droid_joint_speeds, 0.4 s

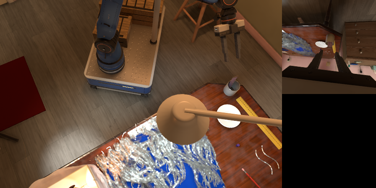R joints -87 8 93 130 -59 -102, 484 642 181, 67 36 -65, -47 88 0, 53. Camera 1161 296 1178, -38 -5 -92, -17 98 1

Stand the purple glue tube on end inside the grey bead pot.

done
